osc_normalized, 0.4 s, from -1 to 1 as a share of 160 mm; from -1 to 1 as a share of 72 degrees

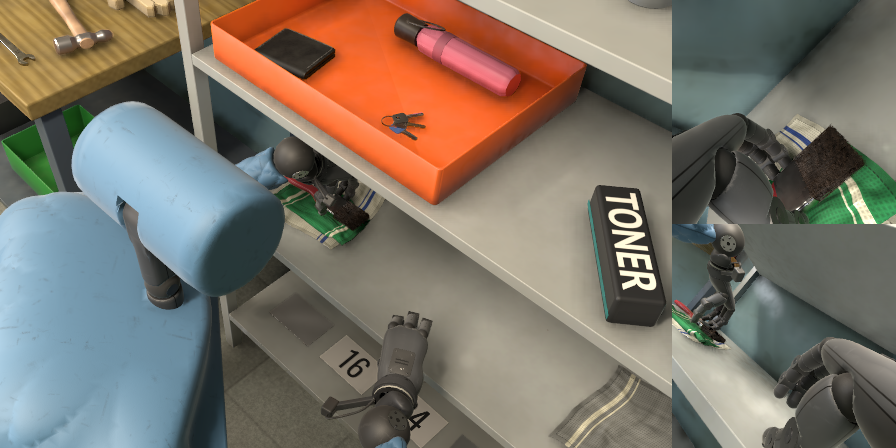R 522 151 64, 28 58 -77, 33 69 64, 31, tips 17 23 123, 26 70 125, 6 70 125, -15 70 121. L 469 523 38, -5 12 -99, -79 -61 -4, 43, tips 17 -16 124, 26 -75 125, 6 -76 125, -15 -69 121. Camera 289 -519 1087, 12 68 -73, 99 -16 2

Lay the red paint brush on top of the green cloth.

[0.000, 0.000, 0.000, 0.000, 0.000, 0.000, 0.36, 0.000, 0.000, 0.000, 0.000, 0.000, 0.000, 0.000, 0.000, 0.000, 0.000, 0.000, 0.000, 0.002, 0.003, -0.057, 0.000, 0.000, 0.000, 0.41, 0.000, 0.000, 0.000, 0.000, 0.000, 0.000, 0.000, 0.000, 0.000, 0.000, 0.000, 0.000]
